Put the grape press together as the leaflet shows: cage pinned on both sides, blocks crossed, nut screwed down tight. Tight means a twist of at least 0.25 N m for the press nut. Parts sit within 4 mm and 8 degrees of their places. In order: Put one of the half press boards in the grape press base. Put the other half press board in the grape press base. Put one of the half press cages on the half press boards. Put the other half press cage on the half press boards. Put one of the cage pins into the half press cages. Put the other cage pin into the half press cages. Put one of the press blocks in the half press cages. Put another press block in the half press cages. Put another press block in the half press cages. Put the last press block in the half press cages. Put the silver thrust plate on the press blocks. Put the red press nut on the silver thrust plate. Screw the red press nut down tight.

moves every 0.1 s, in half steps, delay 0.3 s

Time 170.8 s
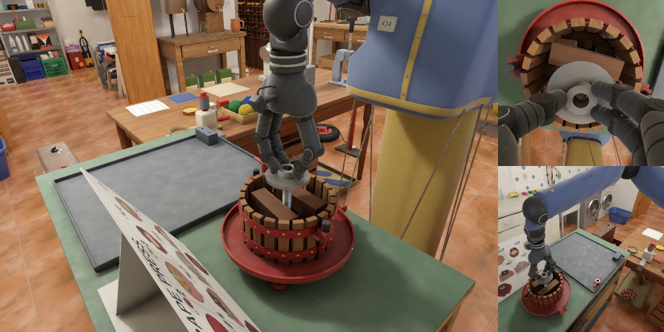C530 R515579387501600501434500575026t500473676i515520677m485522678e487459487

R503536500
R503530500
R503522500
R504516499t500519493m500483494
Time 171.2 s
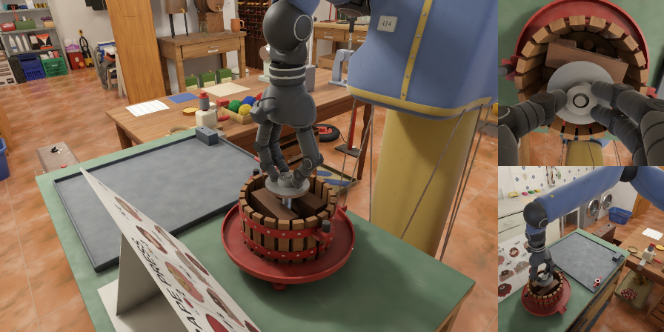C530 R515585387501600501434500575026t500473676i515520677m485522678e486462486

hold
hold
R503496500
hold
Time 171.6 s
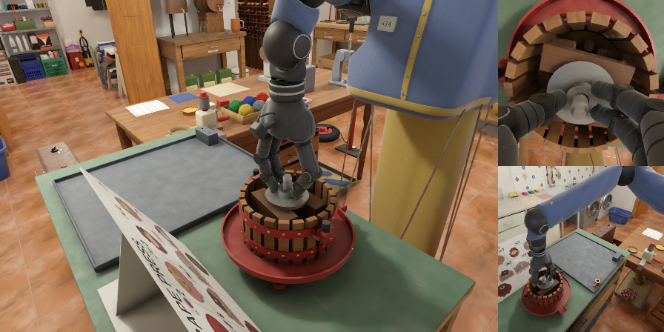C530 R515591387501600501434500575026t500473676i515520677m485522678e486466485

R503498500t500515495i500489496m500487495
Rt500505499i500496499m500496499
Rt500499500i500501500m500501500
Rt500498500i500502500m500502500
Rt500497500i500503500m500503500
Rt500497500i500504500m500504500
